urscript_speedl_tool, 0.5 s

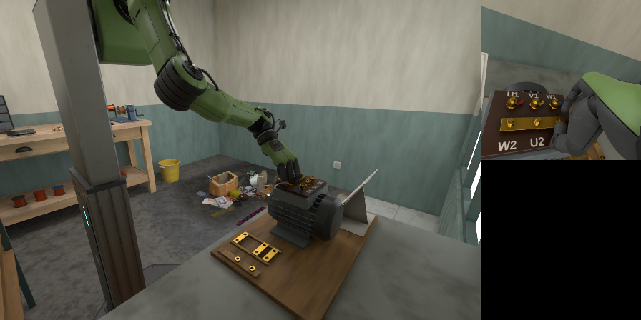R 148 279 601, 25 97 -5, 31 -12 -94, 9, tips 17 30 106, 18 64 108, 7 43 74, -10 40 66. Base. Camera 469, 0 32 95, 100 1 0

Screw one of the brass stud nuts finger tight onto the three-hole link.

speedl(in_tool([-0.003, 0.004, 0.000, 0.11, -0.42, -1.94]), a=5)
rq_move(252)
set_thumb([0.002, 0.009, 0.000])
set_index([0.003, -0.009, 0.000])
set_middle([0.000, 0.000, 0.000])
set_ring([0.000, 0.000, 0.000])
set_base([0.000, 0.000, 0.000])
